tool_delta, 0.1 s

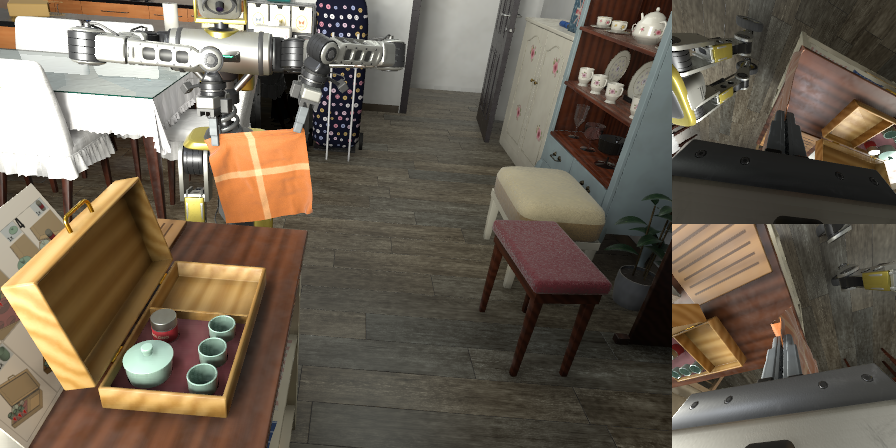R -292 473 1280, 4 99 -12, 19 11 98, 2. L -74 420 1275, -26 96 2, 13 6 -99, 2. Base. Camera 726, 3 48 87, 100 -6 0

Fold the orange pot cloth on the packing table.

R515516482493509490503 L508485516500496513498 B500500500
